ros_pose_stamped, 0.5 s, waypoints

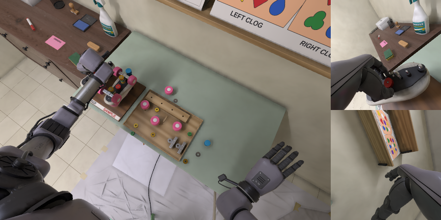R 444 -255 299, 75 -49 -44, 58 16 80, 96, tips 15 -12 123, 26 105 124, 5 106 125, -16 106 122, -40 102 103. L 423 612 138, 1 -1 -100, -6 -100 1, 33, tips 15 -23 125, 23 -71 126, 5 -71 125, -11 -40 66, -27 -37 59. Base. Head 33 69. Camera 207 30 869, 30 20 -93, 54 -84 0
right_pose: {position: {x: 0.4438, y: -0.2554, z: 0.2989}, orientation: {x: 0.634, y: 0.566, z: 0.139, w: 0.509}}
right_gripper: {position: 0.0960}
right_thumb: {thumb_x: 0.0150, thumb_y: -0.0120, thumb_z: 0.1231}
right_index: {index_x: 0.0259, index_y: 0.1054, index_z: 0.1244}
right_middle: {middle_x: 0.0050, middle_y: 0.1062, middle_z: 0.1253}
right_ring: {ring_x: -0.0161, ring_y: 0.1062, ring_z: 0.1217}
right_little: {little_x: -0.0397, little_y: 0.1020, little_z: 0.1032}
left_pose: {position: {x: 0.4234, y: 0.6116, z: 0.1382}, orientation: {x: 1.000, y: -0.029, z: 0.006, w: 0.003}}
left_gripper: {position: 0.0328}
left_thumb: {thumb_x: 0.0150, thumb_y: -0.0229, thumb_z: 0.1246}
left_index: {index_x: 0.0226, index_y: -0.0707, index_z: 0.1255}
left_middle: {middle_x: 0.0050, middle_y: -0.0706, middle_z: 0.1250}
left_ring: {ring_x: -0.0113, ring_y: -0.0402, ring_z: 0.0657}
left_little: {little_x: -0.0270, little_y: -0.0375, little_z: 0.0594}
base: {forward: 0.0000, left: 0.0000, turn_left: 0.000}
head: {pan: 0.575, tilt: 1.201}

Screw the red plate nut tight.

right_pose: {position: {x: 0.4438, y: -0.2553, z: 0.2989}, orientation: {x: 0.634, y: 0.566, z: 0.139, w: 0.509}}
right_ring: {ring_x: -0.0161, ring_y: 0.1062, ring_z: 0.1218}
left_pose: {position: {x: 0.4245, y: 0.6124, z: 0.1377}, orientation: {x: 1.000, y: -0.030, z: 0.005, w: 0.003}}
left_gripper: {position: 0.0216}
left_thumb: {thumb_x: 0.0147, thumb_y: -0.0261, thumb_z: 0.1238}
left_index: {index_x: 0.0223, index_y: -0.0666, index_z: 0.1250}
left_middle: {middle_x: 0.0050, middle_y: -0.0633, middle_z: 0.1250}
left_ring: {ring_x: -0.0115, ring_y: -0.0401, ring_z: 0.0652}
left_little: {little_x: -0.0274, little_y: -0.0380, little_z: 0.0587}
head: {pan: 0.572, tilt: 1.200}
